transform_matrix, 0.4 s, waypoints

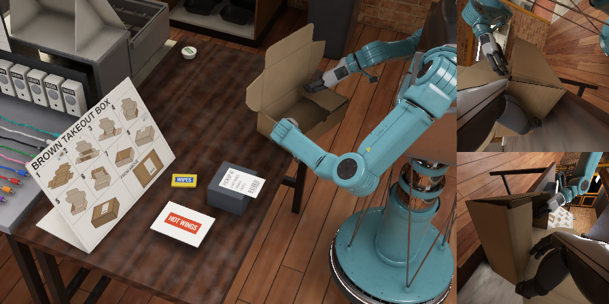R 423 -88 878, 70 -32 -64, 38 92 -5, 62, tips 15 8 124, 21 85 126, 4 85 125. L 473 139 796, 48 -20 -86, 19 97 -12, 4, tips 10 -33 124, 19 -50 121, 4 -54 122. Base. Camera 114 1455 2078, 26 -66 -71, -92 -39 2
right matrix: -0.609 0.379 0.696 0.423 0.206 0.924 -0.323 -0.088 -0.765 -0.053 -0.641 0.878; gripper: 0.062; thumb: 0.015 0.008 0.124; index: 0.021 0.085 0.126; middle: 0.004 0.085 0.125
left matrix: -0.856 0.194 0.479 0.473 0.110 0.974 -0.198 0.139 -0.505 -0.117 -0.855 0.796; gripper: 0.004; thumb: 0.010 -0.033 0.124; index: 0.019 -0.050 0.121; middle: 0.004 -0.054 0.122
base: 0.000 0.000 0.000

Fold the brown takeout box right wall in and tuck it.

right matrix: -0.610 0.379 0.696 0.422 0.242 0.925 -0.292 -0.090 -0.754 -0.010 -0.656 0.859; gripper: 0.058; thumb: 0.015 0.011 0.124; index: 0.021 0.082 0.126; middle: 0.004 0.083 0.125
left matrix: -0.852 0.203 0.483 0.472 0.113 0.971 -0.209 0.138 -0.512 -0.123 -0.850 0.790; gripper: 0.000; thumb: 0.018 -0.058 0.115; index: 0.020 -0.040 0.116; middle: 0.005 -0.051 0.120
